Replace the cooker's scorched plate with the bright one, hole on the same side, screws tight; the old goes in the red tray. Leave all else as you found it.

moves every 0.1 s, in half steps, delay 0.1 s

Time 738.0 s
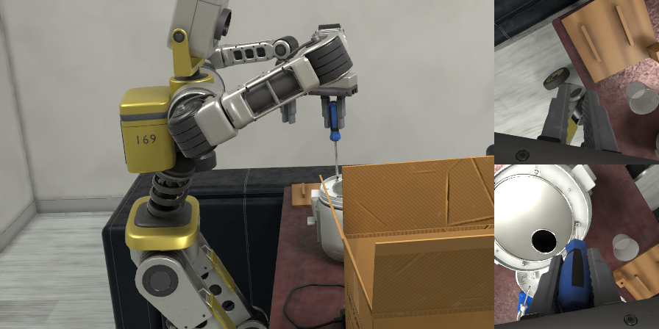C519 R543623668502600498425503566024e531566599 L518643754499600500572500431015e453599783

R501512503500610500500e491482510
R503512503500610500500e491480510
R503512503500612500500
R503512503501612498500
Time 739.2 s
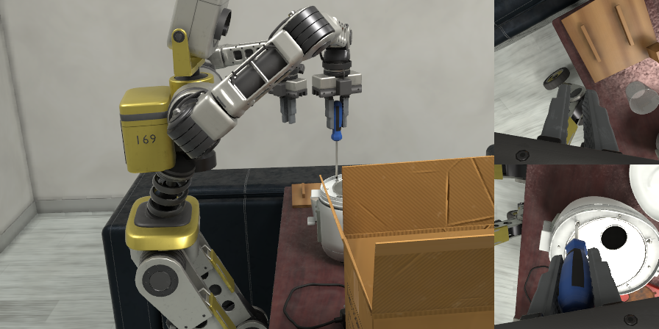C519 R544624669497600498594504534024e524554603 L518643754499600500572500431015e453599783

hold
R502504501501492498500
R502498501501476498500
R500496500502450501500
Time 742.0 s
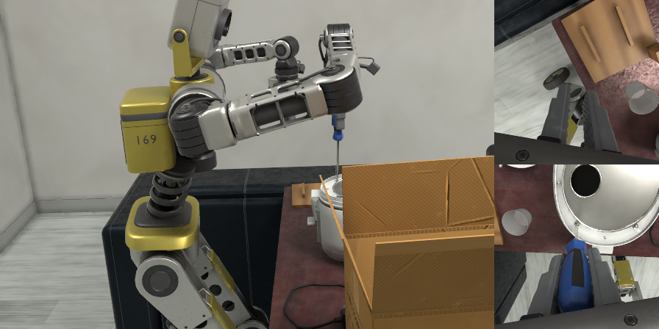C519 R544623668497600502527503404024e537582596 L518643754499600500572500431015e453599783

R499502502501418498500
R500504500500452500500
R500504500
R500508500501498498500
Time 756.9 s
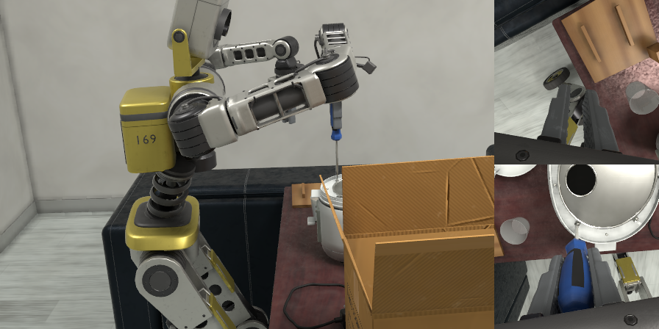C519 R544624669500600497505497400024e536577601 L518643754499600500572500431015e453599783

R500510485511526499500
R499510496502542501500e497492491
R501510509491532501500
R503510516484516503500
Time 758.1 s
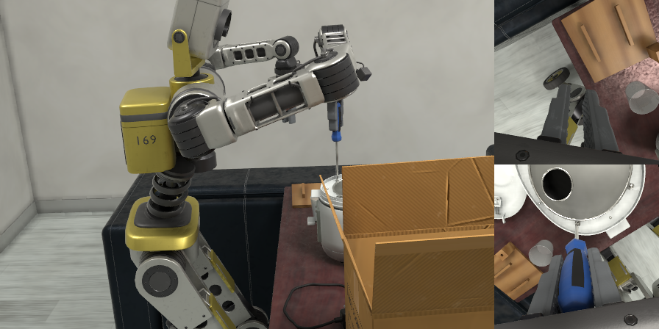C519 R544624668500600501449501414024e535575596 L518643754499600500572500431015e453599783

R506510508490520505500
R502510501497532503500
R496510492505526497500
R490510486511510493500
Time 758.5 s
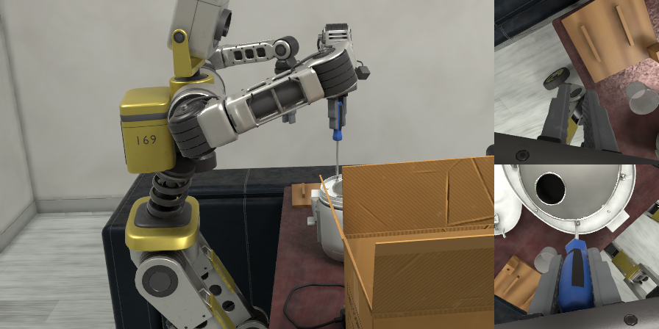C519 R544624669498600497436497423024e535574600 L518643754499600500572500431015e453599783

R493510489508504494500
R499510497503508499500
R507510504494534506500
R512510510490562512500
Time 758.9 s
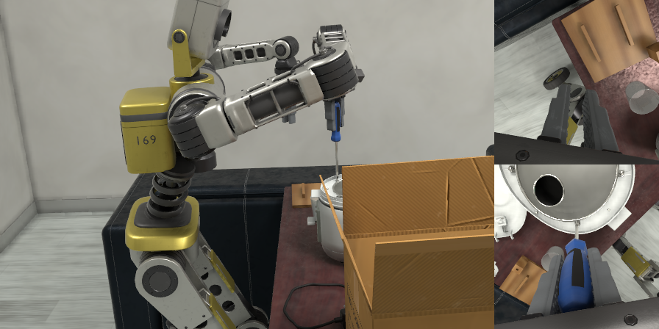C519 R543624668502600502431502427024e535574595 L518643754499600500572500431015e453599783

R507510504493586508500e495486517
R501510498497600501500
R497510495499604497500
R499510496498598499500
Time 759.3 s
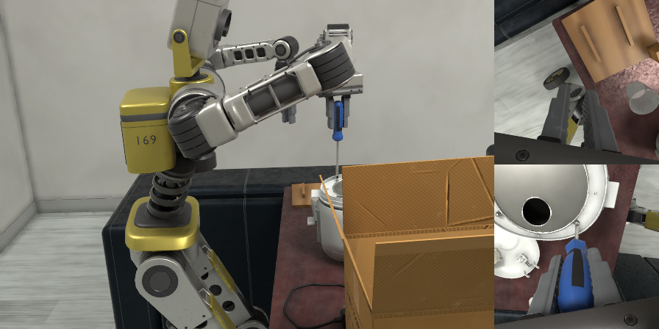C519 R544624668497600499401497483024e534570598 L518643754499600500572500431015e453599783

R499510496498564499500
hold
R501510498499506502500
hold
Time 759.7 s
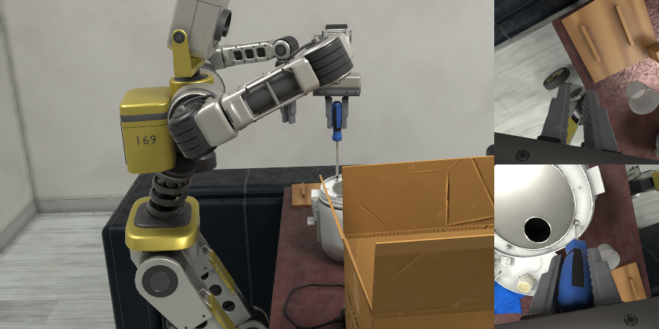C519 R544624668498600500402498520024e532568597 L518643754499600500572500431015e453599783

hold
R499510497498544499500
R497510497498586499500
R497510497498604499500e488474498
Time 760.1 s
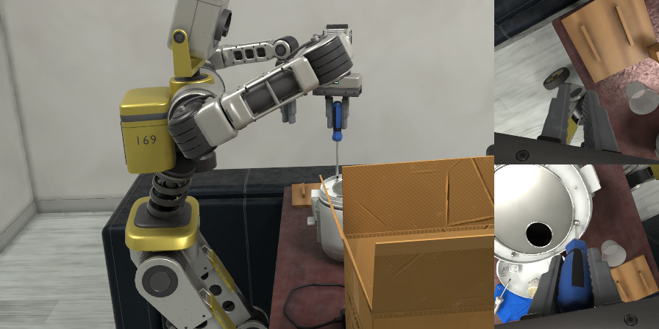C519 R544624668498600501409498541024e532567597 L518643754499600500572500431015e453599783

R497510497497606501500e485470500
R497510497497606501500
R497510497497606501500
R496510499498606499500
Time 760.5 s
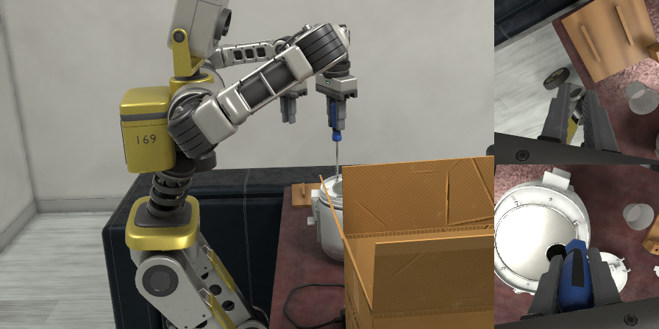C519 R544624668499600502463498593024e529561596 L518643754499600500572500431015e453599783

R494510500498606499500
R496510501497606501500
R497510501499606502500e476470518
R497510501499606502500
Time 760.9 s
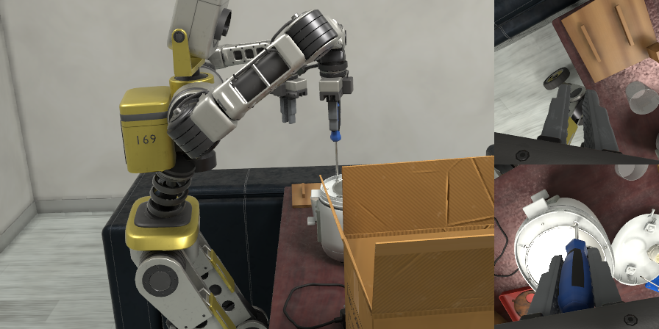C519 R543624668501600502539498592024e525555598 L518643754499600500572500431015e453599783

R497510501500604500500
R497510501498594499500
R499510502497578501500
R500510500499548502500
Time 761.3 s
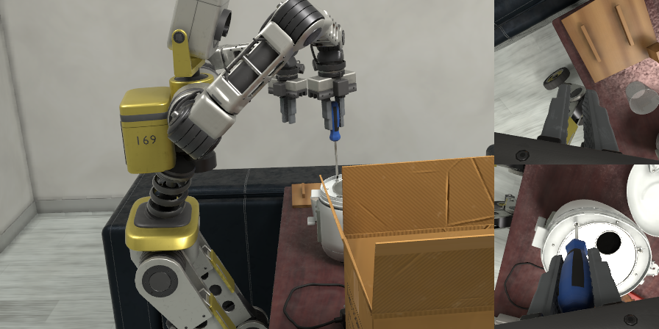C519 R542624669502600500592498539024e519548603 L518643754499600500572500431015e453599783

hold
hold
hold
R500502500499490502500
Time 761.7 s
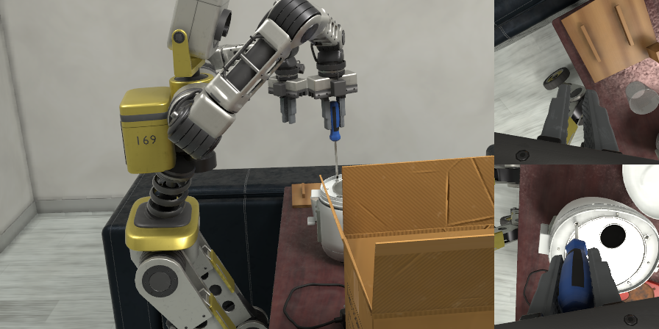C519 R542624669502600500595498532024e518547604 L518643754499600500572500431015e453599783

R500496500499476502500
R501494498497450501500
R499496497498424499500
R498500499500404500500
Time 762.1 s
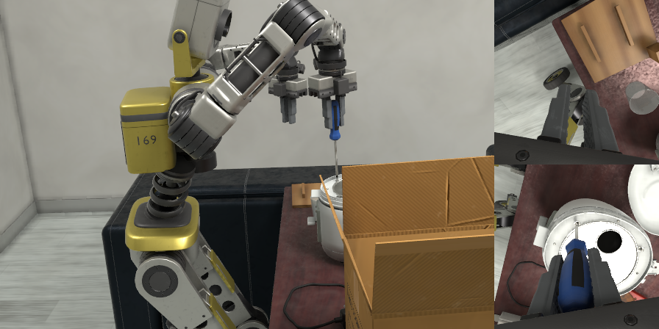C519 R542623668502600500582499557024e519549603 L518643754499600500572500431015e453599783

R501500498500394500500
R501500498498392499500
R501500498498390499500
R501500498499390502500e520526489
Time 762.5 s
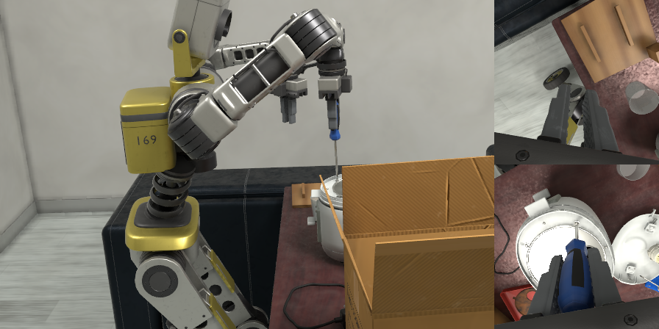C519 R542623668502600500519499598024e525555599 L518643754499600500572500431015e453599783

R501500498499390502500
R503500499500390500500
R503500497500390500500
R503500497500390500500
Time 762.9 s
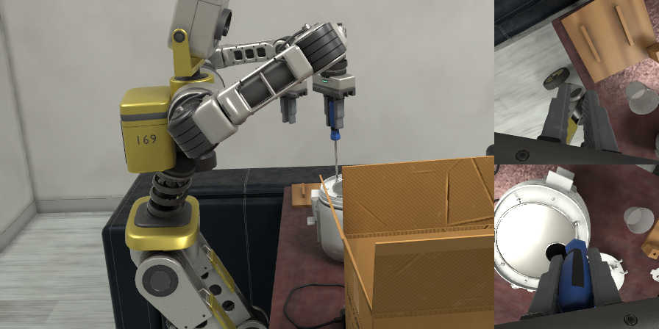C519 R543623668501600501441500580024e529561597 L518643754499600500572500431015e453599783

R503500499500390500500
R503500499502390501500
R503500499502390501500e509522497
R503500499502390501500
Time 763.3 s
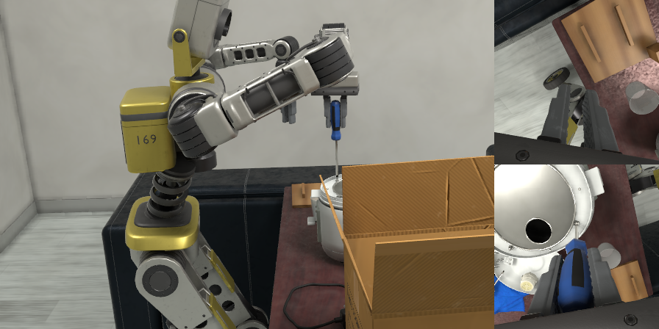C519 R543623667499600502401499512024e532568595 L518643754499600500572500431015e453599783

R502500501501390498500
R504502501503390499500
R504500501503390499500
R502500501503390499500
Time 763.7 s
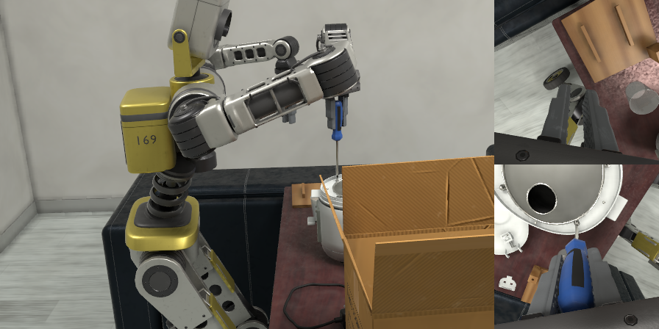C519 R544623667499600502431501428024e535574595 L518643754499600500572500431015e453599783

R502500501503390499500e506516502
R500500500501390498500
R499500502501390498500
R499500502503388499500
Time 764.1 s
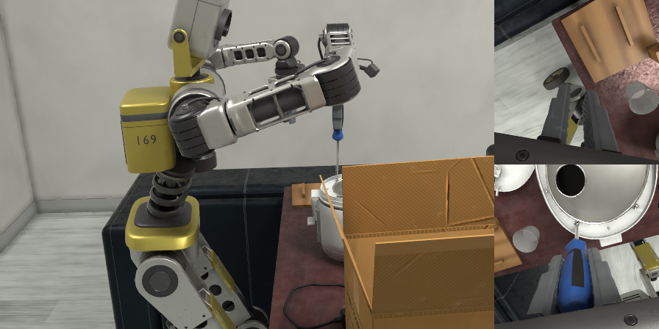C519 R544623667498600502495502400024e536577595 L518643754499600500572500431015e453599783

R499500502503392499500
R499500502503402497500
R499502502501418498500
R500504500501452498500
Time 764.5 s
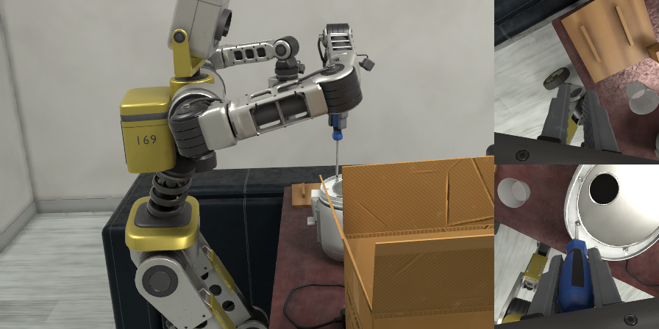C519 R544623668498600503565503424024e537581596 L518643754499600500572500431015e453599783

R500506500500482500500
R500506500
R500508500
hold
R500510500
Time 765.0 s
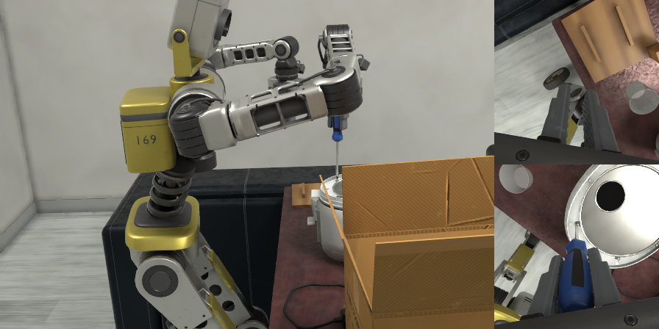C519 R544624668498600502576503435024e538583596 L518643754499600500572500431015e453599783

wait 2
R500510500499504502500
R501510503497506501500
R496510507493504496500
R488510511490504491500
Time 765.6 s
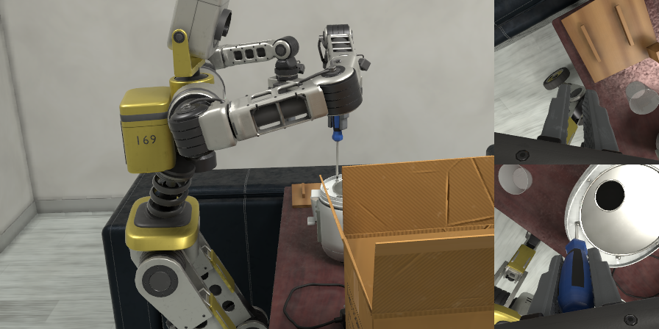C519 R544624668498600501574502433024e537582597 L518643754499600500572500431015e453599783

R491510508492516493500
R499510502498528499500e498492506
R506510494505524506500
R510510487510514509500
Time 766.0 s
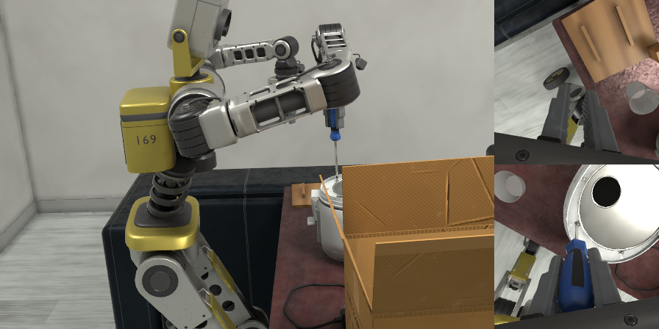C519 R543624669501600498564498423024e537580599 L518643754499600500572500431015e453599783

R508510488508528507500
R501510496501546503500
R496510507493536496500
R492510512487518494500
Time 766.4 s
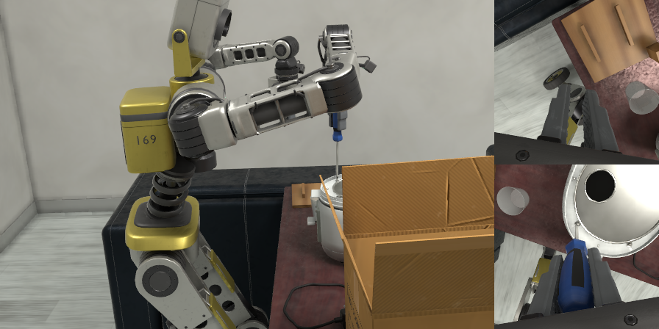C519 R544624668498600502546502411024e537581596 L518643754499600500572500431015e453599783

R496510511489520496500
R501510503496530499500
R503510490508524502500
R505510483513516504500
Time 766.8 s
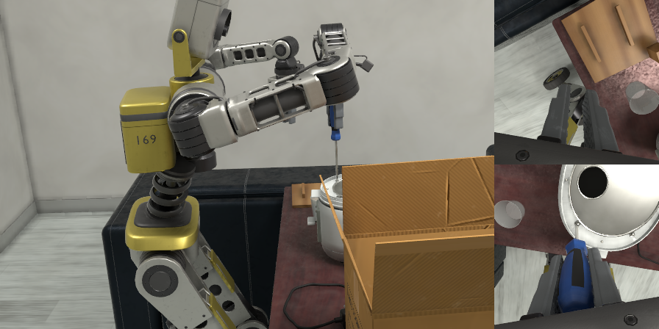C519 R543624669501600497532497405024e536578601 L518643754499600500572500431015e453599783

R504510487510530503500
R501510496502546501500
R500510508492536500500
R499510516485518500500
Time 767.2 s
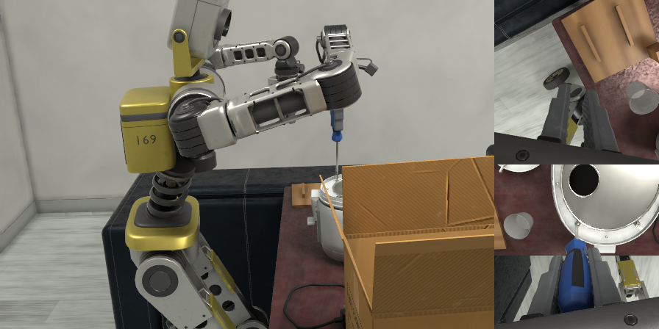C519 R544624668500600502510502400024e537579595 L518643754499600500572500431015e453599783

R500510513487520500500
R499510502496530499500
R501510490508524500500
R500510481515516500500
